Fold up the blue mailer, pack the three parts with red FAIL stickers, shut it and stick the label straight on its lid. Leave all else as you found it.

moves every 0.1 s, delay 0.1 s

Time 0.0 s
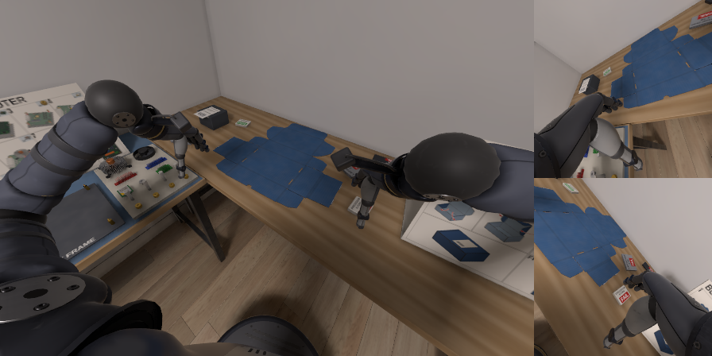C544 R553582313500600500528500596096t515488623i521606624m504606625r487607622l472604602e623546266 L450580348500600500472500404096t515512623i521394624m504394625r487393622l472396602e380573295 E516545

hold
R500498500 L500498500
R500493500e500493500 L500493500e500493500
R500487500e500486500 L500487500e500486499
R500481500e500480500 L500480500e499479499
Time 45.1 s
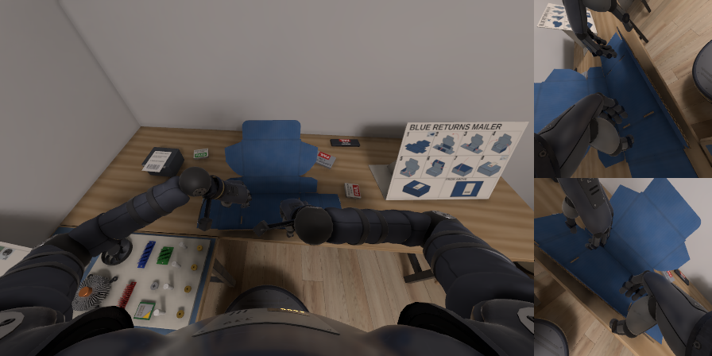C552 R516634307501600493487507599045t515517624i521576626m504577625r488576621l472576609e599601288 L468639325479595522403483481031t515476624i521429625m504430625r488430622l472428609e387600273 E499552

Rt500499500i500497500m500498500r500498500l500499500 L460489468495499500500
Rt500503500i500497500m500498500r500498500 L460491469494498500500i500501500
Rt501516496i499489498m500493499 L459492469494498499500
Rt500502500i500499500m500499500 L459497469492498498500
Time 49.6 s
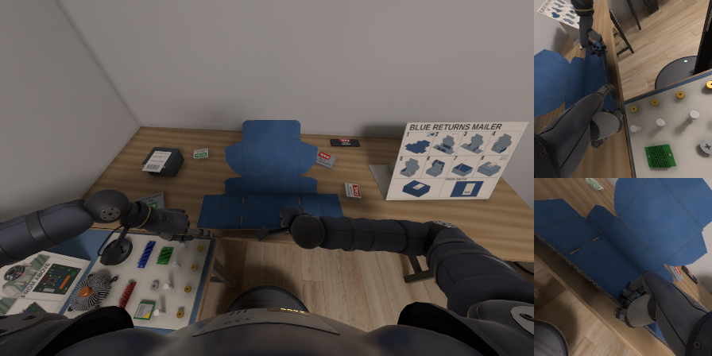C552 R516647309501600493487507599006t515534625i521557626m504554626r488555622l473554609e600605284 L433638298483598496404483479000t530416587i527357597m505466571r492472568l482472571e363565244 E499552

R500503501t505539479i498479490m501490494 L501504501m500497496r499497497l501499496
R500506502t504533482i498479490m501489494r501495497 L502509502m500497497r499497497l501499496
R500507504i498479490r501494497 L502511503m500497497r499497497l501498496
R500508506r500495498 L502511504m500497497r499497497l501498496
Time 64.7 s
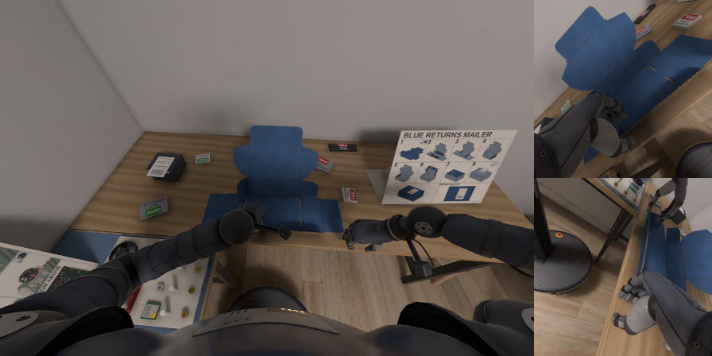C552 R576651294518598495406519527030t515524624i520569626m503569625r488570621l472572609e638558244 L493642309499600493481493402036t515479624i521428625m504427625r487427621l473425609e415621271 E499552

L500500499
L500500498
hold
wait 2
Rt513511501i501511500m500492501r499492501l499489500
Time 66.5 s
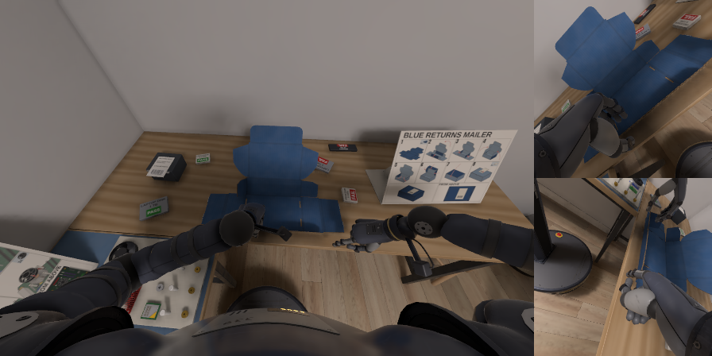C552 R576651294518598495406519527000t530583589i525628612m505527591r492525591l482530589e638558244 L493642309499600493481493402036t515479624i521428625m504427625r487427621l473425609e415621271 E499552

Rt500500498i501509492m500500494r500497492l505499494 L500511503i500505500m500505500l500505500
Rt498500500i501508492m500501495r500499493l505500495 L500520505t500496500m500505500r500505500l500505500
Rm500501495r499500494l504500495 L501522506t500496500i500505500m500505500r500504500l500505500
Ri501505494m500501495r499500495l504500495 L501520506i500505500m500505500r500504500l500505500
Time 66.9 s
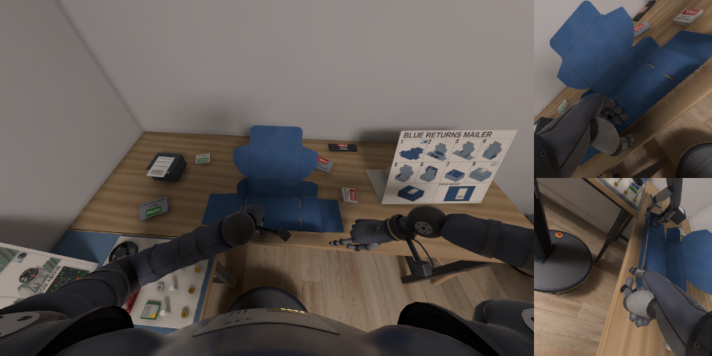C552 R576651294518598495406519527000t530583587i526636605m505527583r492524581l482528582e638558244 L493650311499600493481492402024t515474624i521434625m504434625r487433621l472432609e414622269 E499552

Ri501505494m500502495r499501495l504500495 L500518506t500497500i500505500m500505500r500504500l500505500
Ri500505494m500502495r500501495l503500495 L500516506t500497500i500505500m500505500r500504500l500505500e497498499
Ri500505494m500502495r500502496l503500495 L500510504t500496500i500505500m500505500r500504500l500505500
Ri500505494m500502495r499502496l502500495 Lt500496500i500505500m500505500r500504500l500505500
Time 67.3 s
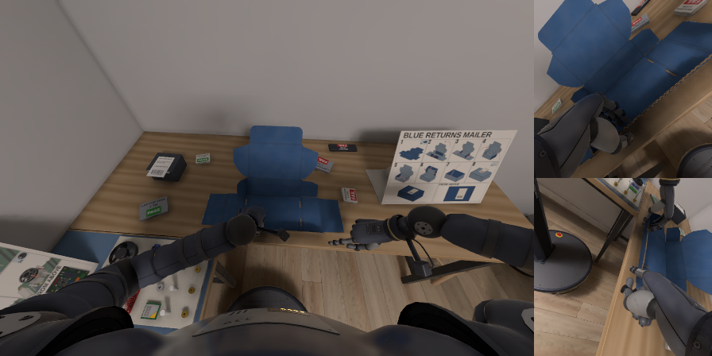C552 R576651294518598495406519527000t530583588i526638603m505530577r492525576l482527578e638558244 L493656313499600493481493402016t515471624i521439625m504439625r487437621l472437609e413622268 E499552

Ri501505494m500502496r499502496l502500495 Lt500496500i500505500m500505500r500505500l500505500
Ri501505494m500503496r499502496l502500495 Lt500496500i500505500m500505500r500505500l500505500
Ri501505494m500503496r499502496l502501495 Lt499496500i500505500m500505500r500505500l500505500
Ri501505494m500503496r499503496l502501496 Lt499498500i500503500m500505500r500505500l501505500
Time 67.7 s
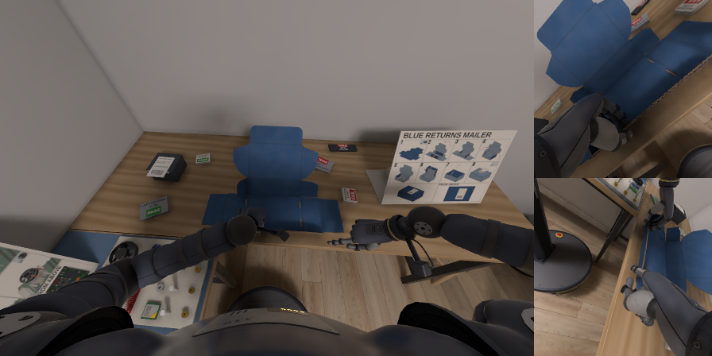C552 R576651294518598495406519527000t530583588i527641600m505533572r492527570l482528572e638558244 L493656313499600493481493402007t515467624i521444626m504445625r487443621l472443609e413622268 E499552

Ri500505494m500503496r499503497l501501496 Lt500493498i500505498m500501499r500507500l501505500
Rm500503496r499503497l501501496 Lt503478492i499513495m500504497r500506500
Rm500503497r499503497l501501496 Lt505466483i499519490m500508494l500502500
Ri501500500m500503497r500503497l501502496 Lt505467482i498521489m501510495
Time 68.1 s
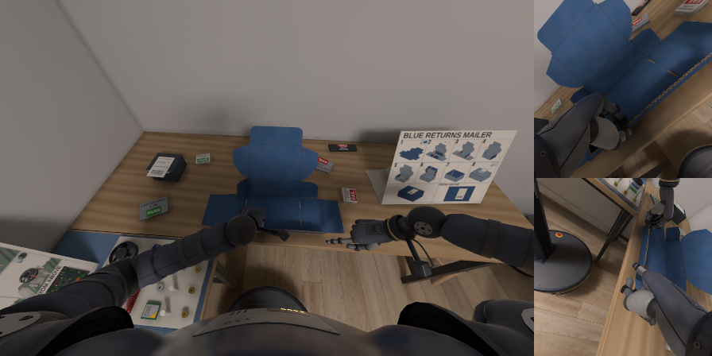C552 R576651294518598495406519527000t530583588i527646594m505537567r491531565l481529568e638558244 L493655313499600493481493402000t516461623i520446625m504447624r487450622l473448609e413622268 E499552

R499502502i500499501m500503497r500503497l501502496 L500503500t504468483i499523489m501511495r501506497l500502500
R497504505r499503497l501502496 L500506502i501523489
R497505507500499500500i500499501r499503497l501502496 L500507504
R497506507i500499501r499503497l500502496 L501508506t504468482i498521489m501508495
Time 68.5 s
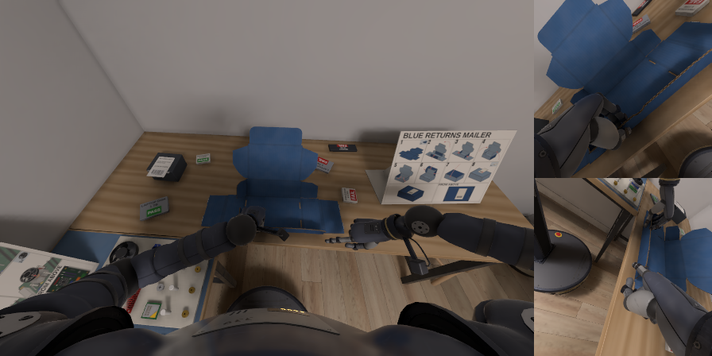C552 R575653297518598495405519527000t530583588i527645596m505540564r491535560l481532562e638560247 L493656315499600494481494402000t516461623i521448625m504450624r487452621l473450609e413622269 E499552

R497506507500500501500r499503498l500502496 L501509508
R497505507500500501500l500502497 L500509508
R499503505l500502497 L500509505
Rl500502497
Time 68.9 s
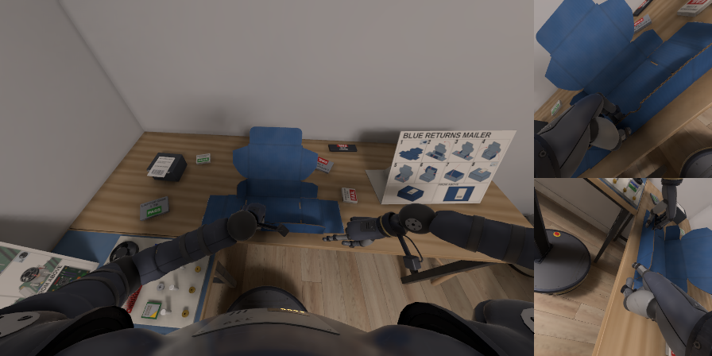C552 R574654299517598495405518527000t530583588i527644597m505540564r490538559l480534559e638562249 L494656317500600493481493402000t516461623i520449624m505450623r488452620l473450609e414622270 E499552

Rl500502497 L500508502
Rl500503497
Rl500503498
hold
R500501502l500501499
R500501503
hold
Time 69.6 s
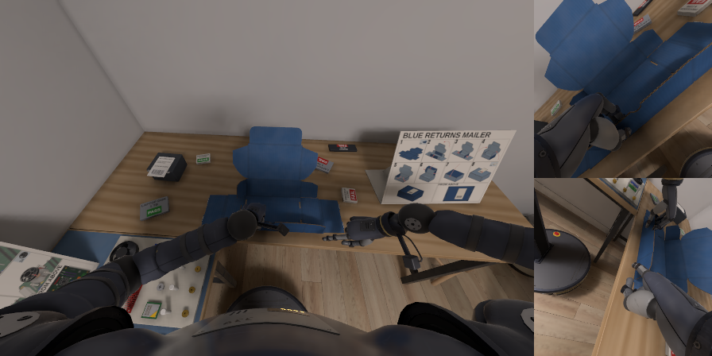C552 R574654299517598496405518527000t530583588i527644597m505540564r490538559l479538554e638562250 L494656317499600493481493402000t516461623i520449624m505450623r488452620l473450609e414622270 E499552

hold
hold
R497503508500499500500 L500510502
R495505515 L500512502
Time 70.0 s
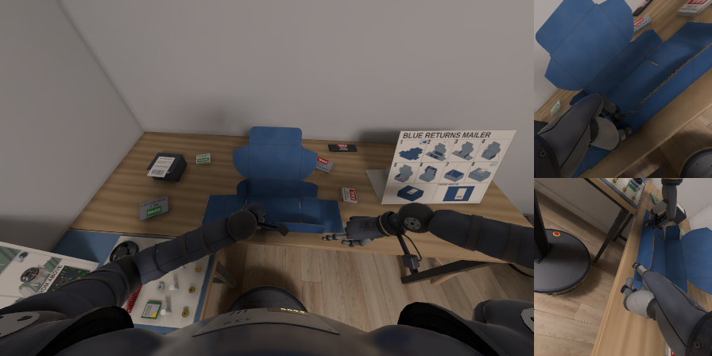C552 R573655301517598496405518526000t530583588i527644597m505540564r490538559l479538554e637563251 L494656317500600493481493402000t516461623i520449624m505450623r488453620l473450609e414622270 E499552

R497505523
R501503529499499500500
R500501533499498498500
R495498533499497497500
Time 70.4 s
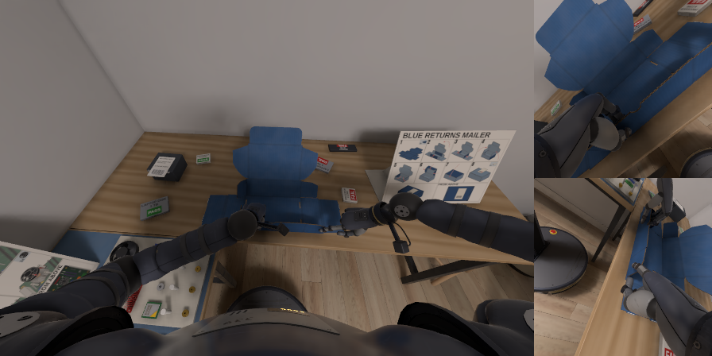C552 R573656310518598495405519524000t530583588i527644597m505540564r490538559l479538554e635568258 L494656317500600493481494402000t516462623i520449624m505451622r488453620l473450609e414622270 E499552

R489496532499496496500e489509529
R485495529499495494500i498500500
R480494526499494493500i496501499
R475493522499493492500i496502497
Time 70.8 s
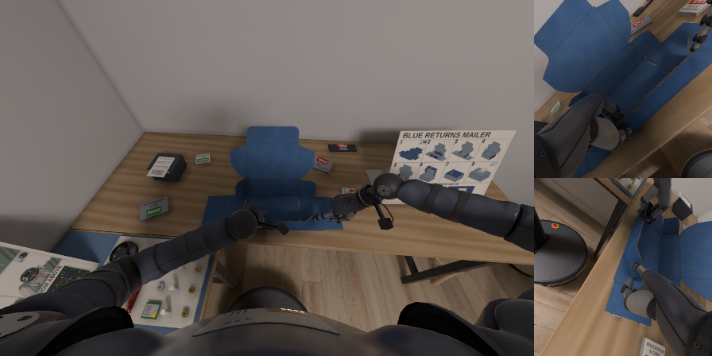C552 R567654322526596495405527517000t530583588i526642598m505540564r490538559l479538554e629572271 L494656318500600494481494402000t516461622i520449624m505451622r488453620l473450609e414622270 E499552

R472493518499493491500i497503495
R470493512499494491500i498504494
R469494503499495492500i500505494
R469495496500496493500i503504496
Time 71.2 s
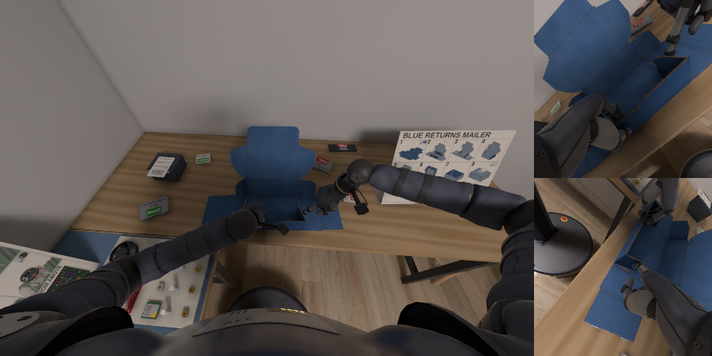C552 R556650327539592497408539507000t530583588i524644595m505540564r490538559l479538554e620576284 L494656318500600494481494402000t516461622i520449624m505451622r488453620l473450609e414622270 E499552

R472498487500497496500i506500501
R477500482i508497505
R488501487i508494507
R499499497499501500500i505494507
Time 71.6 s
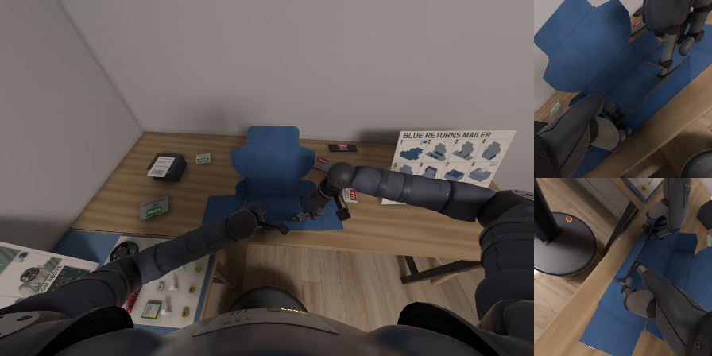C552 R546649321542591499409542506000t530583588i528643598m505540564r490538559l479538554e617578288 L494656317500600494481494402000t516461623i520449624m505451622r488454620l473450609e414622270 E499552

R513492508499504500500i504500499 L499511500
R526483515500508501500i503505494
R532473512500511502500i497505494
R528469503499511501500i493505494
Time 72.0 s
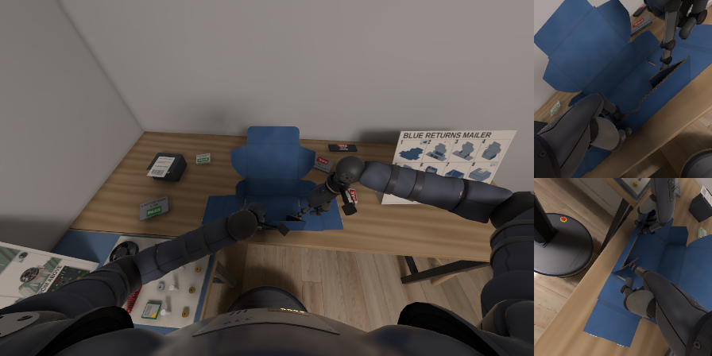C552 R555642324540591494410541515000t530583588i531643597m505540564r490538559l479538554e622574283 L494656317500600494481494402000t516461623i520449624m505451622r488454620l473450609e414622270 E499552

R516479500500507500500i496505494
R505493501i499503496
hold
R500501502i501500500
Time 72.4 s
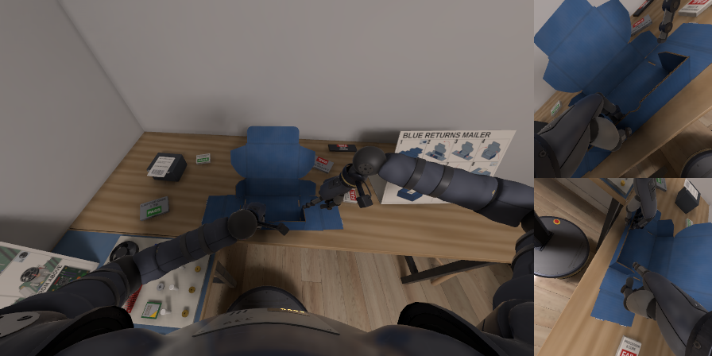C552 R559637324540591491411541521000t530583588i526645595m505540564r490538559l479538554e625571280 L494656317500600494481494402000t516461622i520449624m505451622r488453620l473450609e414622270 E499552

hold
hold
hold
hold
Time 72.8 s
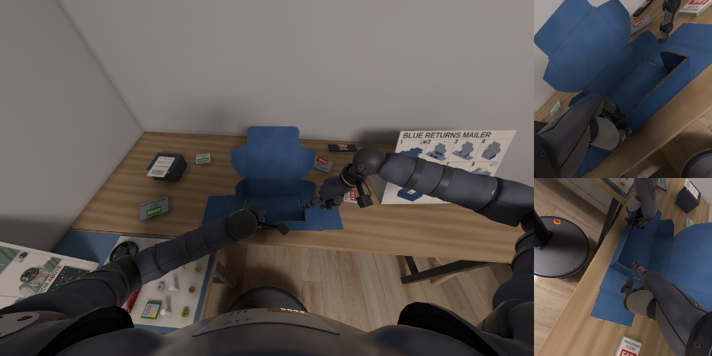C552 R559637324540591491411541521000t530583588i527645595m505540564r490538559l479538554e625571280 L494656318500600494481494402000t516461622i520449624m505451622r488453620l473450609e414622270 E499552

R510504511500502503500
R521507522502504507500
R531511532503506510500e509497486
R536514537504507512500e507498488
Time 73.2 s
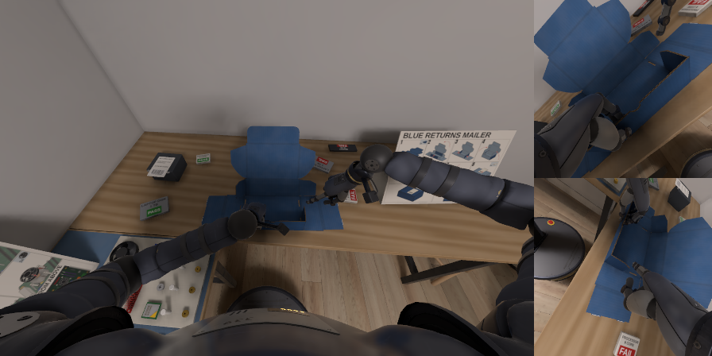C552 R566639331531595492409532526000t530583588i527646595m505540564r490538559l479538554e627570277 L494656318500600494481494402000t516461622i520449624m505451622r488453620l473450609e414622270 E499552

R537516541504507513500
R533518543504506512500
R525523545503504510500
R516528543503501508500
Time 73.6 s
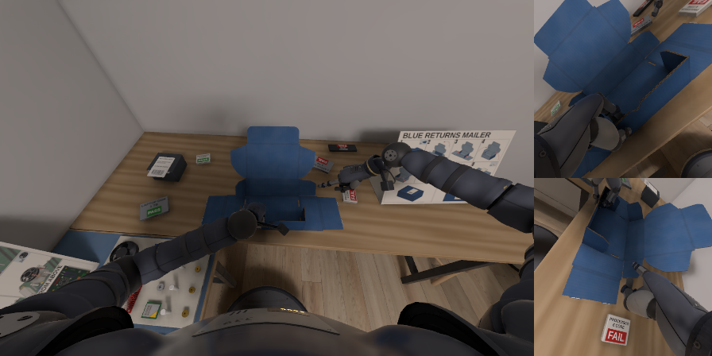C552 R579647349514599495408515536000t530583588i527646595m505540564r490538559l479538554e626574277 L494656318500600494481494402000t516461622i520449624m505451622r488453620l473450609e414622270 E499552

R508532533503500506500
R502533521503500505500
R494532510502500504500
R487528503502499503500
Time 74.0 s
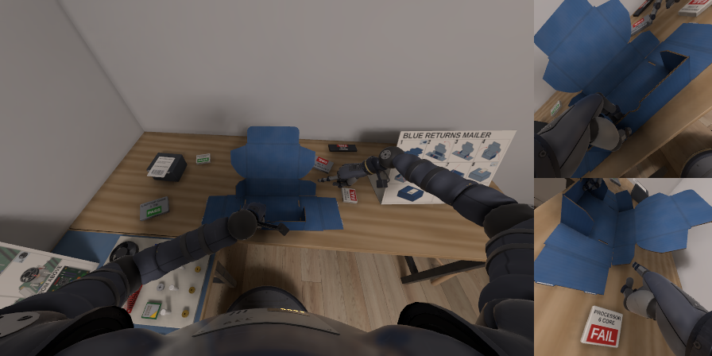C552 R580660359505600498407506536000t530583588i527646595m505540564r490538559l479538554e618583283 L494656317500600494481494402000t516461622i520449624m505451622r488453620l473450609e414622270 E499552

R481515497501497502500e495506503
R480501492500495501500
R484490485500493501500i501502497
R489485478501492501500i502504494
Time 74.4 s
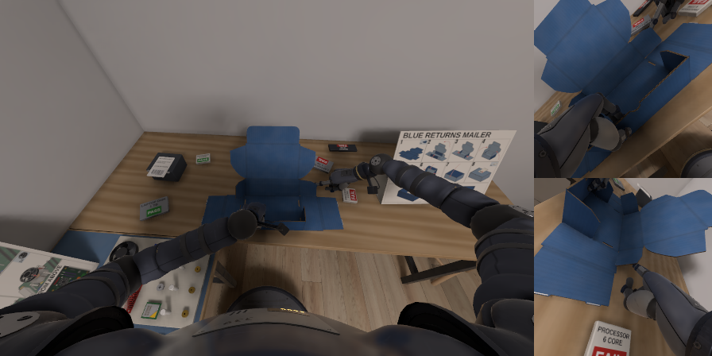C552 R572662355503600499405503530000t530583588i526645595m505540564r490538559l479538554e618584283 L494656317500600494481494402000t517461622i520449624m505451622r488453620l473450609e414622270 E499552

R490484475500497499500
R487484476498505495500i502504494
R483485480496511492500i502504494
R481485483496514492500i503504494
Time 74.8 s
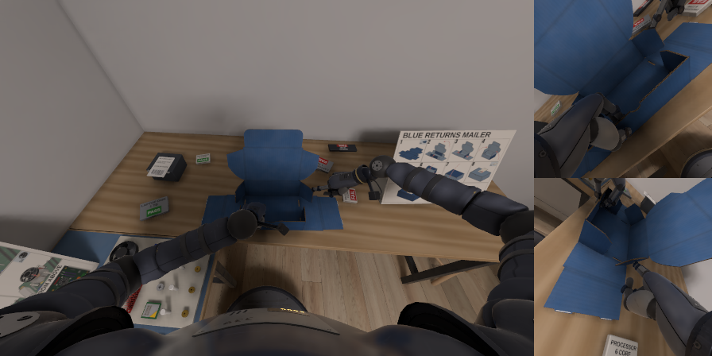C552 R567655345510599497407510534000t530583588i527648592m505540564r490538559l479538554e624578278 L494656318500600494481494402000t516461622i520449624m505451622r488453620l473450609e414622270 E499552

R480487486496516492500i503504494
R479488489495517491500i502502496
R478489492494517491500i500501499
R477490495493517492500i499500500
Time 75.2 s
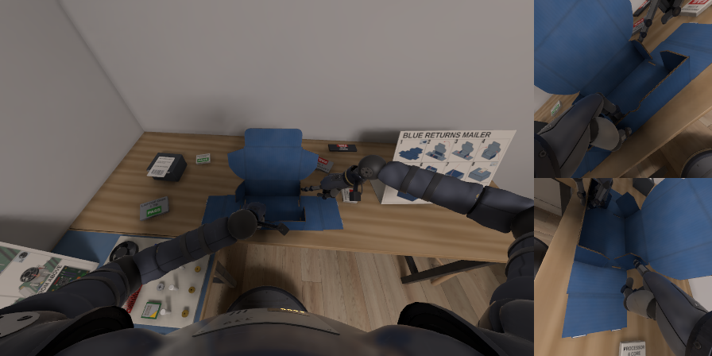C552 R558649339522596485422526556000t530583588i528649589m505540564r490538559l479538554e623575280 L494656318500600494481494402000t517461622i520449624m505451622r488453620l473450609e414622270 E499552

R476492498493516493500i498500500
R474494500493516493500i498497503
R473496502493517493500i498495507e477502527
R475498503494516494500i499492510
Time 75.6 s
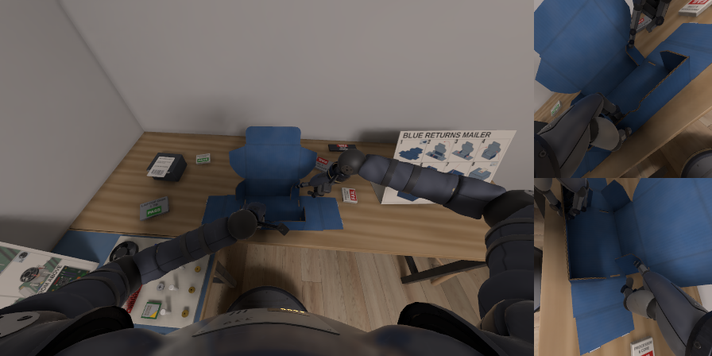C552 R549646338525592472438538569000t530583588i526646593m505540564r490538559l479538554e616576290 L494656318500600494481494402000t516461622i520449624m505451622r488453620l473450609e414622270 E499552

R492498502497506497500i501488512
R513497500500494501500i503492508
R527495502503487503500i504497502
R532495505504484504500i504506494
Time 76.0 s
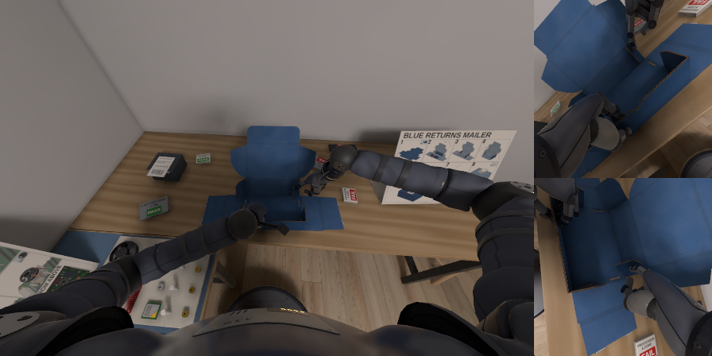C552 R551644338527592472437539567000t530583588i527636604m505540564r490538559l479538554e617575289 L494656318500600494481494402000t516461622i520449624m505451622r488453620l473450609e414622270 E499552

R529496513504482505500i501508491
R525497519504483506500i499506494
R521498519503485505500i498503497
R517499515502489504500
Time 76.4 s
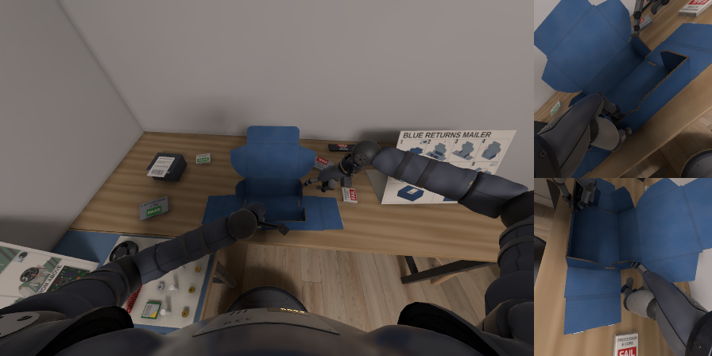C552 R562643344525595484420530551000t530583588i528643597m505540564r490538559l479538554e622572284 L494656318500600494481494402000t517461622i520449624m505451622r488453620l473450609e414622270 E499552

R509500509501494502500i499500500
hold
hold
R500501502500500500500
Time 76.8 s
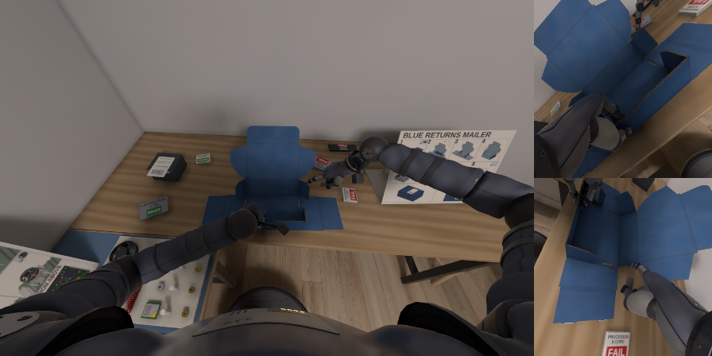C552 R564642346524596486416528547000t530583588i527643597m505540564r490538559l479538554e622572283 L494656318500600494481494402000t517461622i520449624m505451622r488453620l473450609e414622270 E499552

hold
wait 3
R499502501
hold
hold
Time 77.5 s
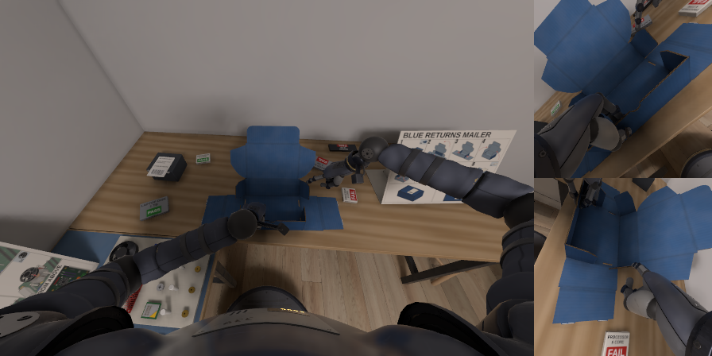C552 R564643346524596487416528547000t530583588i527643597m505540564r490538559l479538554e622573284 L494656318500600494481494402000t517461622i520449624m505451622r488453620l473450609e414622270 E499552

R500501501
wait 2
R511502494500498501500
R522503486500496501500
R533504478501495502500
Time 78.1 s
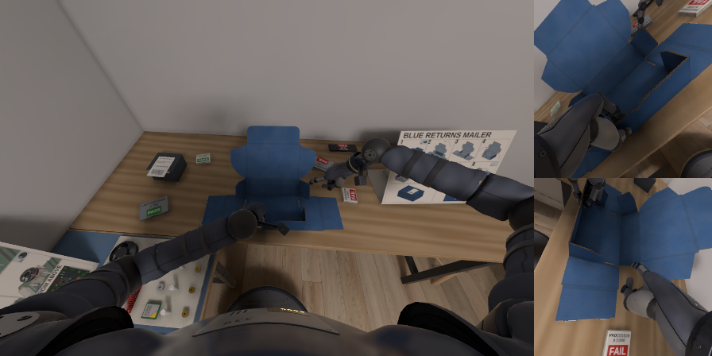C552 R569643343524596488415527545000t530583588i527643597m505540564r490538559l479538554e625572279 L494656317500600494481494402000t517461622i520449624m505451622r488453620l473450609e414622270 E499552

R538505474501494502500 L499510499
R541506472501494502500 L499505499498500501500
R541506472501494502500 L499499500497500501500
R541505472500494502500 L499493503494500501500
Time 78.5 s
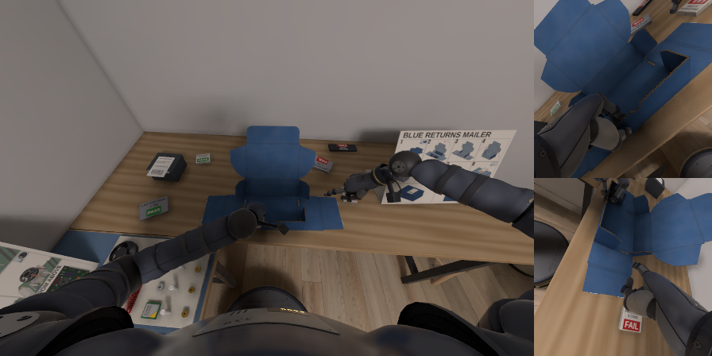C552 R587645329522597492410523537000t530583588i527643597m505540564r490538559l479538554e633567263 L493655317499600490481490402000t517461623i520449624m505450623r488453620l473450609e414621270 E499552

R541507474500494502500 L500488506491500500500
R539516481500496502500 L500485508489500500500
R535525489500498501500 L500486508488500501500
R523530496 L500487509488500501500
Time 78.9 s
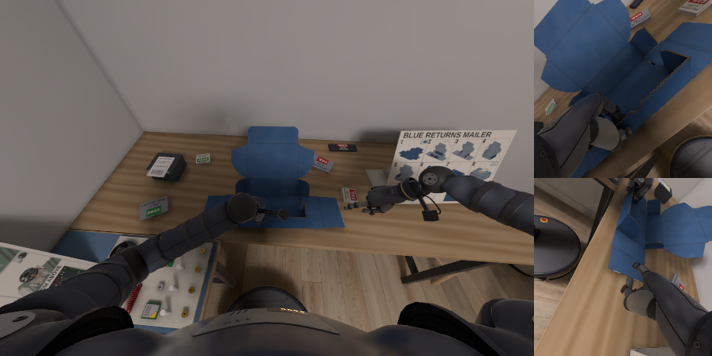C552 R601651323520598493408521532000t530583588i527643597m505540564r490538559l479538554e636564254 L493650319498597477481477405000t517461623i520449624m505450623r488453620l473450609e418620277 E499552

R511530499e497507508 L500488510489500500500
R502529500 L500488510489500500500
R497524501 L500488509489500500500
R491515500 L500492505493500500500
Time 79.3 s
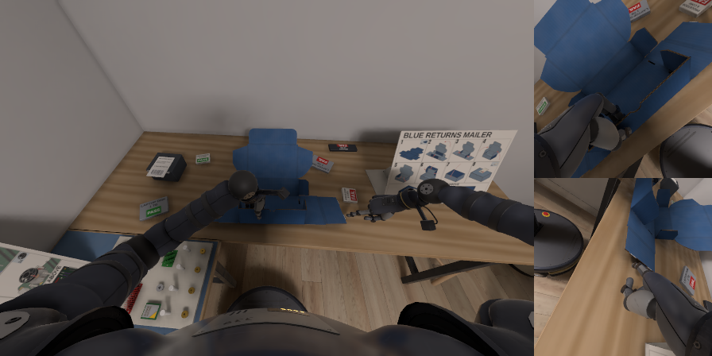C552 R603664322520598493408521532000t530583588i527643597m505540564r490538559l479538554e635568257 L494644323499592460481460410000t517461623i520449624m505450623r488453620l473450609e422617283 E499552

R486505500
R483500499
R483499500 L499502499501500501500
R485495500 L499507496505500501500
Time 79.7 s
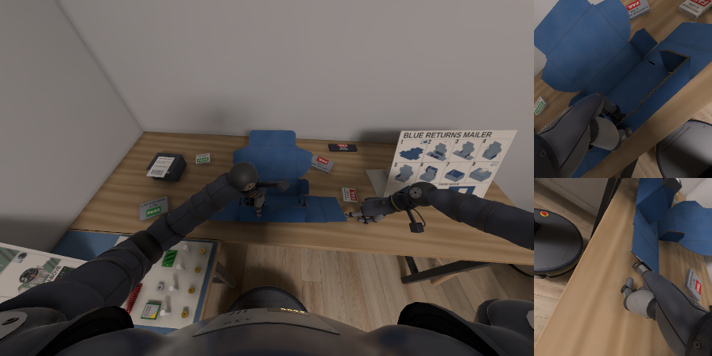C552 R598665322520598493408521532000t530583588i527643597m505540564r490538559l479538554e634569259 L494644323498592460481460410000t517461623i520449624m505450623r488453620l473450609e423617284 E499552

R489492500 L500512492510500500500
R494493500i500501500 L500515489513500499500
R497495500i500501499 L500516488513500499500e486506482
R495491500i500501499 L500516489513500500500e487505483
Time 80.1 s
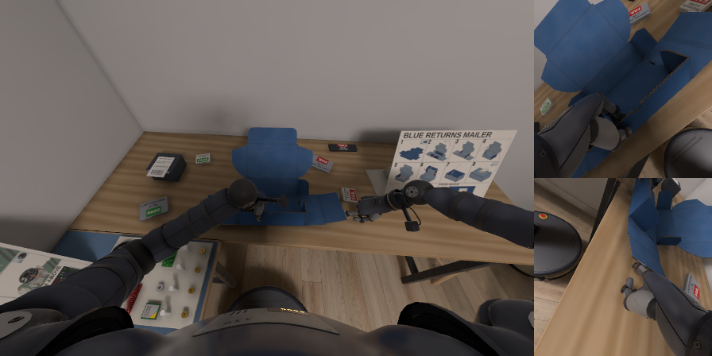C552 R594662322520598493408521532000t530583588i527644597m505540564r490538559l479538554e634569259 L494650319499597476481476405000t517461623i520449624m505450623r488453620l473450609e418619277 E499552

R493484501i500501499 L500516491513500500500
R489476501 L500517492511500500500
R485470500i501501498 L500516494508500500500
R480468500i501504494 L500511496
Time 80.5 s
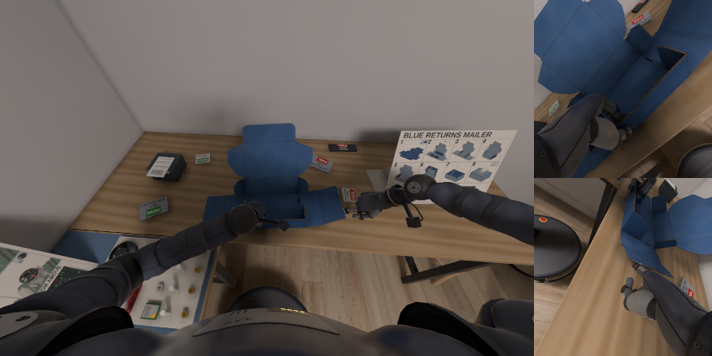C552 R590653323520598493408521532000t530583588i527644597m505540564r490538559l479538554e635566258 L494656317499600492481492402000t517461623i520449624m505450623r488454620l473450609e414621270 E499552

R476471500500500501500i502504494
R472476501
R471481502500500502500i502504494
R473486502500500503500i501504494
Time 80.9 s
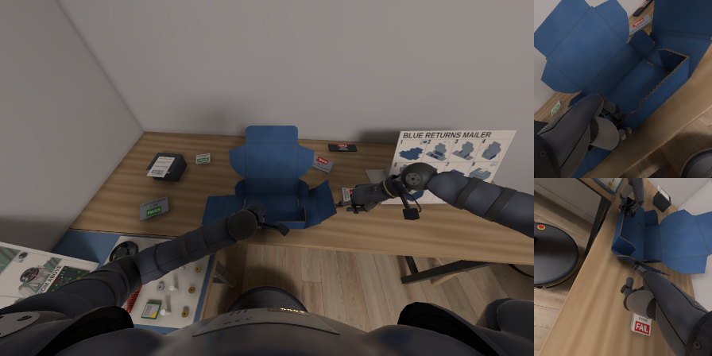C552 R579642323519598494407520532000t530583588i528645595m505540564r490538559l479538554e635564259 L494656317499600494481494402000t517461623i520449624m505451622r488454619l473450609e414622270 E499552

R478490501501500502500i500504494
R487494501i499504494
Ri498504493
Lt503467482i499519490m499507497r500501500
